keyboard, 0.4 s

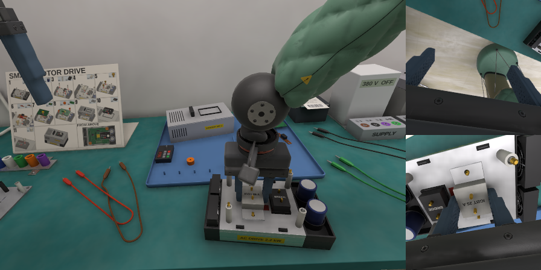R 79 334 288, 0 100 0, -99 0 12, 42. L -255 68 215, 0 100 0, 99 0 16, 110. Camera 1251, -4 53 85, 100 7 0

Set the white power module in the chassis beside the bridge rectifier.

R> f4 w1 x10
